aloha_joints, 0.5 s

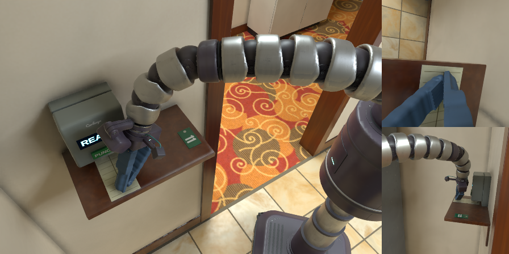R joints -43 25 19 6 15 22 27, 749 333 1162, 22 42 -88, 39 79 47, 0. Torso joints 441. Camera 464 686 1899, 16 -62 -77, -97 -24 0
[-0.747, 0.431, 0.323, 0.096, 0.266, 0.382, 0.479, 0.00, 0.441]

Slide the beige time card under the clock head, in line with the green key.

[-0.744, 0.433, 0.316, 0.088, 0.269, 0.389, 0.497, 0.34, 0.441]
